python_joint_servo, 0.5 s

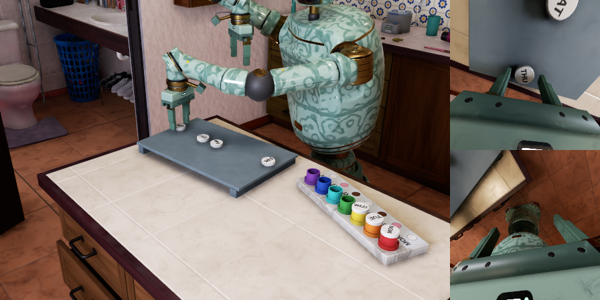R joints 137 33 -88 125 -92 110 -123, 355 -97 224, 0 0 -100, 0 -100 0, 110. L joints 98 3 -77 59 119 -121 39, 612 14 59, 0 0 -100, 83 55 -1, 56. Torso joints 206. Base. Camera 974 1478 701, -30 -84 -44, -94 34 -1
right.servo_j([2.395, 0.570, -1.533, 2.174, -1.599, 1.923, -2.148])
right.gripper.move(0.110)
left.servo_j([1.714, 0.053, -1.337, 1.024, 2.083, -2.108, 0.679])
left.gripper.move(0.056)
torso.move(0.206)
base.move(0.000, 0.000, 0.000)

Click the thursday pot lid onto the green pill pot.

left.servo_j([1.696, 0.054, -1.339, 1.029, 2.059, -2.089, 0.670])
